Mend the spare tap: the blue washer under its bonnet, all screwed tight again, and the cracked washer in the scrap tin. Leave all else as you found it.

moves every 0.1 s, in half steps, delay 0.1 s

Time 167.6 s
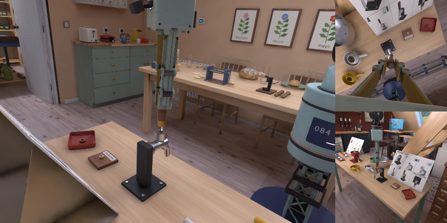C523 R500545383500600500477500597027e589397425

R500514500
R500512500
R500508500
R500506500
hold
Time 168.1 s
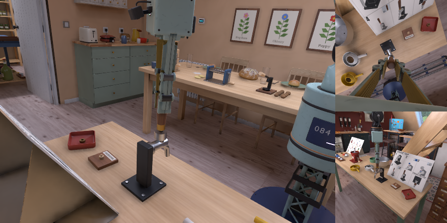C523 R500548383500600500477500597027e588398425

R500504500
hold
R500504500500506500500
R500504500500534500500
R500504500500564500500
R500504500500582500500
R500504500500586500500
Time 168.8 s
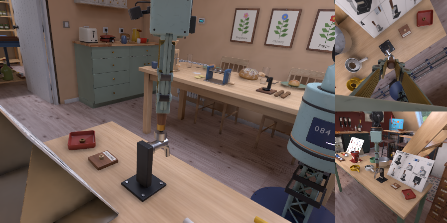C523 R500548383500600500492500600027e588398425

R500504500500586500500
R500504500500586500500
R500504500500586500500
R500504500500586500500
R500504500500586500500
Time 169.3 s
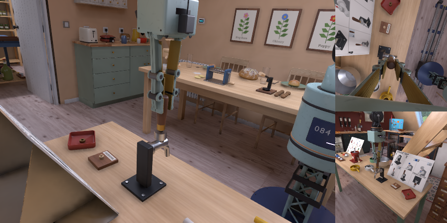C523 R500548383500600500569500573027e588398425

R500504500500586500500
R500504500500586500500
R500502500500584500500
R500502500500584500500
R500502500500586500500
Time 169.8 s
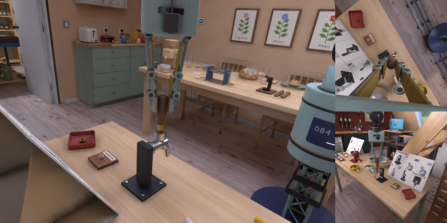C523 R500548383500600500600500505027e588398425

R500502500500586500500
R500502500500586500500
R500502500500584500500
R500502500500584500500
R500502500500584500500
